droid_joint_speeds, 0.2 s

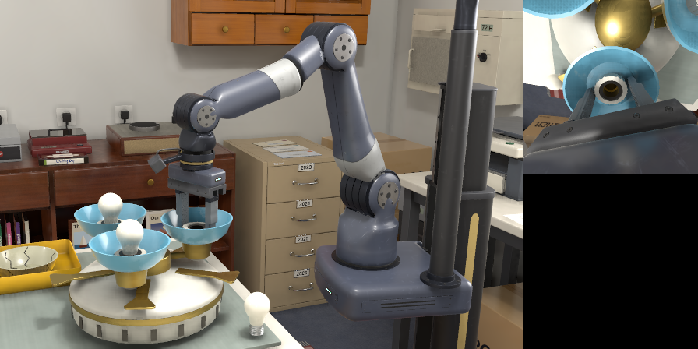R joints -24 29 77 0 74 164, 486 191 179, 0 0 -100, 65 -76 0, 63. Torso joints 412. Base. Camera 609 1423 606, -19 -95 -25, -98 19 2

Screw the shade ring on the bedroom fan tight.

[-0.01, 0.01, -0.02, 0.00, 0.01, -1.96, 0.43, 0.000, 0.000, 0.000, 0.00]
